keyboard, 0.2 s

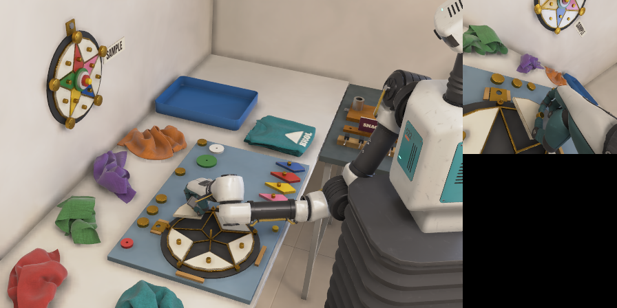R -54 1071 1307, -14 97 20, -57 -24 79, 3, tips 18 34 106, 19 58 108, 7 45 63, -10 43 56, -22 42 51. Base. Camera 1938, 3 55 83, 100 -5 0

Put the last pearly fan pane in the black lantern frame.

> f7 s4 e1 x3
